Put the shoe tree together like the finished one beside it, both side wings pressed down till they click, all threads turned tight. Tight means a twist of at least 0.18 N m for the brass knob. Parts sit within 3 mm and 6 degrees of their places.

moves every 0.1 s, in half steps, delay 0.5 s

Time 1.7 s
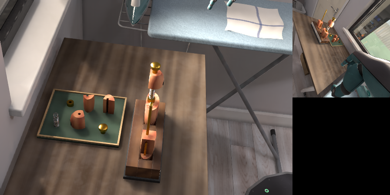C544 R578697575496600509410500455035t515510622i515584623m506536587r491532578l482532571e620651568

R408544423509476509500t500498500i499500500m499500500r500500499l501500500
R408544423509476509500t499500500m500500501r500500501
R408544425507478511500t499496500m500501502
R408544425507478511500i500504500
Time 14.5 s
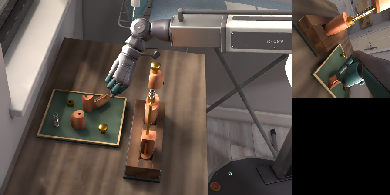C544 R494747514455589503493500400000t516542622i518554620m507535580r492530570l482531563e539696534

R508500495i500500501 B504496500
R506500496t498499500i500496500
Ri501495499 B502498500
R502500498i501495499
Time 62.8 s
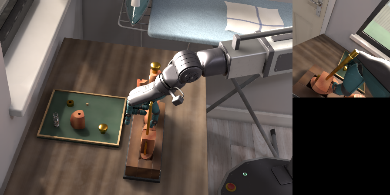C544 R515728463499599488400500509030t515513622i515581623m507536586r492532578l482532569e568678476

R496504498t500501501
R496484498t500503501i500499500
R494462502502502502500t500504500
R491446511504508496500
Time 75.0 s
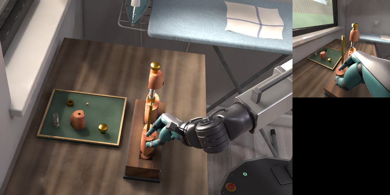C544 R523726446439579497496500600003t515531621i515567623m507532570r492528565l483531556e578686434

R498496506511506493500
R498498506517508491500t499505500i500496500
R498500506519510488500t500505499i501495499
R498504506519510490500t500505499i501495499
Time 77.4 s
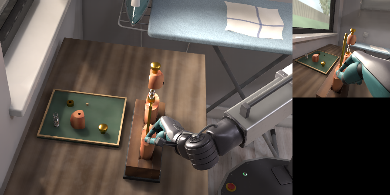C544 R523730448448583519505480598000t521547621i516559622m506536587r491531579l482532571e571692426

R518450469500496496500t499486500
R500444472501494490500t502500501i500505500
R476430474505488484500t504507501i501500500
R458418479504484480500
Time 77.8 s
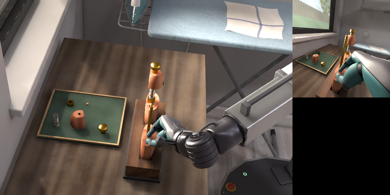C544 R526726446448584519505481598016t513522621i515569623m506536587r491531579l482532571e573689425

R445420494504478478500t501503500i500499500
R439430511502474480500
R438448531499470484500
R438466547495468486500
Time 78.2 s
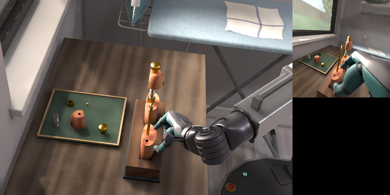C544 R526714440453587517498479598026t514516622i515577623m506536587r491531579l482532571e572677420

R435490565489464491500
R430510582481458493500
R429530596477454494500
R430540602475454494500
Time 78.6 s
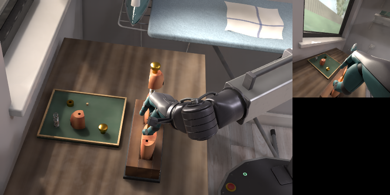C544 R514700442464593512478480595022t515519622i515576623m506536587r491531579l482532571e562662424

R432548602475456494500
R432554602475458494500
R434560600478460496500
R435566597480464498500
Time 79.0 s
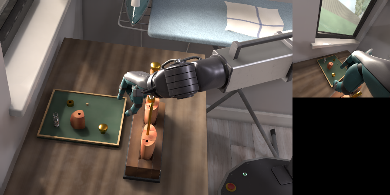C544 R500701457471595492450492586022t515519622i515576623m506536587r491531579l482532571e555659449

R437570591482468497500
R439574587486470499500
R440580581490474503500
R442586575494480506500
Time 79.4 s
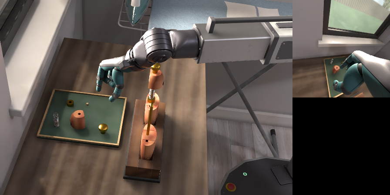C544 R485713479483593467424509564022t515519622i515576623m506536587r491531579l482532571e543665480

R443592567499488510500
R446592558503492514500
R454584548505496514500
R463572537505498514500
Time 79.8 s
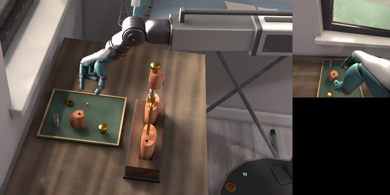C544 R473729496492590456412514545022t515519622i515576623m506536587r491531579l482532571e530678505

R472556526505500512500
R481540516503502508500
R491520509502502504500
hold
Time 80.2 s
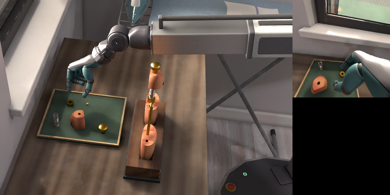C544 R462746508487590458408505540022t515519622i515576623m506536587r491531579l482532571e520696518

hold
R500502498
hold
hold
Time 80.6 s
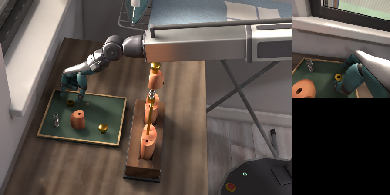C544 R458752511482590459408500540022t515519622i515576623m506536587r491531579l482532571e518705520

R500500500
hold
hold
hold
hold
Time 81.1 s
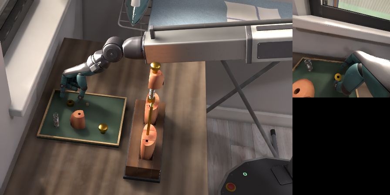C544 R458753511482590460409500540022t515519622i515576623m506536587r491531579l482532571e518705520

R502500498
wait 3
R500510500t500502500i500496500
R500520498t500503500
R502524498t500504500
R502520498
R502512500
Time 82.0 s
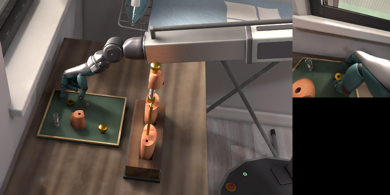C544 R458753511482590460409500540022t515519622i515576623m506536587r491531579l482532571e519705520

R500504500498500500500
hold
hold
Ri500494499
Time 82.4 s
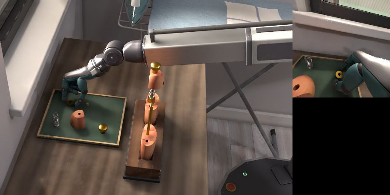C544 R459757510482590460409500540017t515522622i515572623m506536587r491531579l482532571e519709520

Rt500504500i501491499
R500502500i501493499
Rt500505500i500499500
Rt500505500
Ri500501500
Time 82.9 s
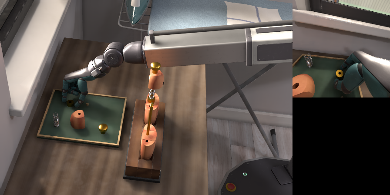C544 R459757510482589459409500540016t515523622i515572623m506536587r491531579l482532571e519709520

Rt500506500i500499500
Rt499506500
Rt500507499
Rt499503499i500498500
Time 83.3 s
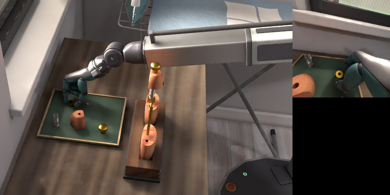C544 R459757510482589459409500540010t515526622i515565623m506536587r491531579l482532571e519709520

Rt499504499i499500500
Rt500508497i501495499m500499498r500500498l501500499
Rt500513496i501491498m500498496r500499496l501499497
Rt500513496i501490498m500498496l502499496
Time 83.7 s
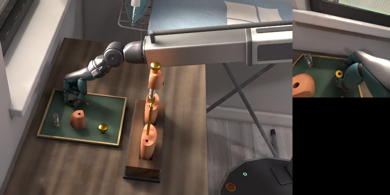C544 R459757510482589459409500540007t516529623i515565623m506536587r491531579l482532571e519709520

Rt500510497i501492498m501498496r500499496l502499496
Rt500511497i501491498m501498496r500499496l502500496
Ri501490498m500498496r500499496l501499496
Rm500499496r500499496l501499496
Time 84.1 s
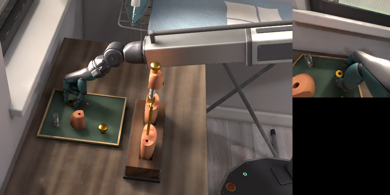C544 R459758510482589459409500540004t516531622i515564622m506535585r491531577l482532569e519709520

Rm500499496r500499496l501499496
R500498500m500499496r500499496
R500484498m500499496r500499496
R504464496500498500500t500509497i501492498m500499496r500499496l500501499
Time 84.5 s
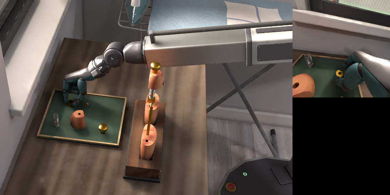C544 R459757510482589459409500540003t516531622i515564622m507533580r492529572l484530563e519709520

R517446487500496500500t500506498i501495499m500500497r500500497
R530432476500494498500t500505499i501496500m500501499r500501499l500501501
R547424460502490496500m500501502l500501503
R558418449502488496500i501494499m500501503l500501504
